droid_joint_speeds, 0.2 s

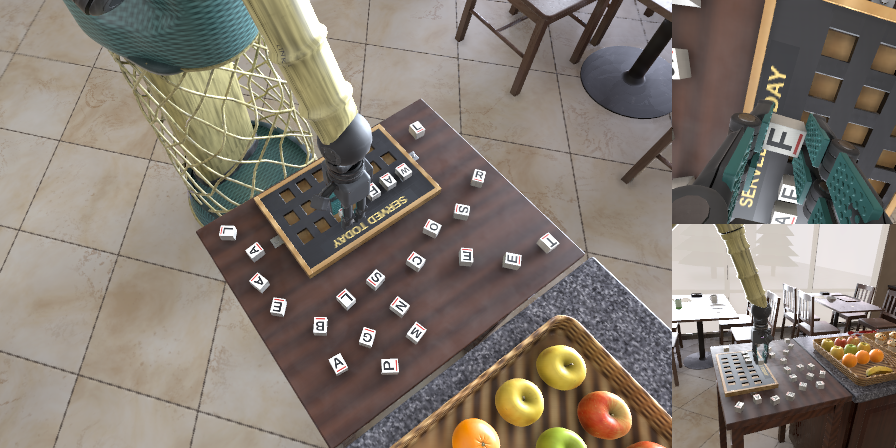R joints 139 3 0 115 -6 -24 114, 669 -240 954, 0 -1 -100, -94 35 -1, 29. Torso joints 691. Base. Camera 950 -596 1768, -31 35 -89, 80 60 -4

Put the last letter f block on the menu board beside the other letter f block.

[-0.02, -0.23, 0.18, 0.14, 0.12, 0.18, 0.08, 0.82, 0.000, 0.000, 0.000, 0.00]
